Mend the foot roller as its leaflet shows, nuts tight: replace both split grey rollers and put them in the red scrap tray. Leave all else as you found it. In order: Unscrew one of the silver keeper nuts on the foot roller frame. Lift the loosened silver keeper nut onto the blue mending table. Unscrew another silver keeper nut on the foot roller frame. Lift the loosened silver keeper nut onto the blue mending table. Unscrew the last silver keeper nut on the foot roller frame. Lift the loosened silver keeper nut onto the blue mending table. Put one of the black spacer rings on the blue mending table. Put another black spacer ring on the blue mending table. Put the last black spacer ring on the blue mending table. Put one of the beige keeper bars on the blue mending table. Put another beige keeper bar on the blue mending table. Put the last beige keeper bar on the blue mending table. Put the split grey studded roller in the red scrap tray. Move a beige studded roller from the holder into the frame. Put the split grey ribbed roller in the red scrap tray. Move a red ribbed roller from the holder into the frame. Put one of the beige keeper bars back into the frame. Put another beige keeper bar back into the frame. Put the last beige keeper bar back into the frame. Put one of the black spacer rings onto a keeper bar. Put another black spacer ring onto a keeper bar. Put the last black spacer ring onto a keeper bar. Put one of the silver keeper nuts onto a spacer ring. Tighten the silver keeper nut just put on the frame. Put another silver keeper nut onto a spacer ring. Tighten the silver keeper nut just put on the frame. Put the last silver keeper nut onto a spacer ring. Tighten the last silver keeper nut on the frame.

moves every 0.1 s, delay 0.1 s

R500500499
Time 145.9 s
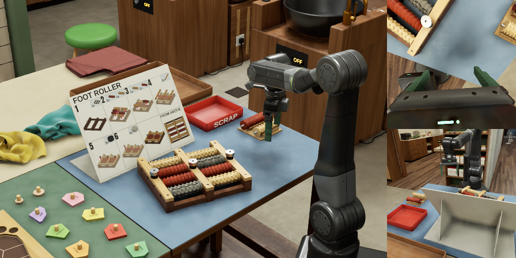C529 R562756700500600500534500594110e593666619

B502496494
B507485480
B513470463
B518459449
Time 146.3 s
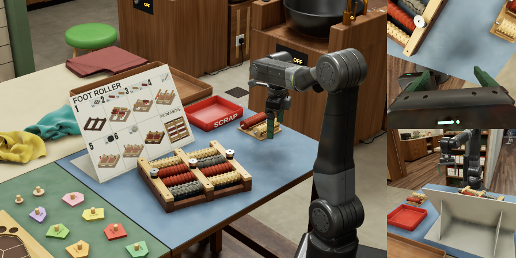C529 R566756706500600500538500592110e593666622

B521453442
B520454442
R500499500 B517460449
B513471462
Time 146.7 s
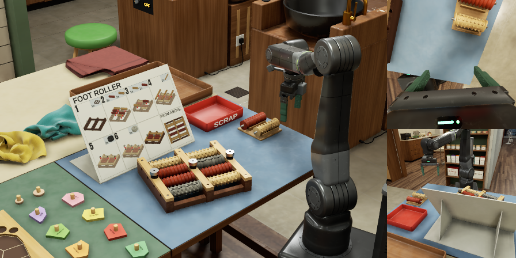C529 R586756738500600500555500584110e597666652

B507484480
hold
hold
hold
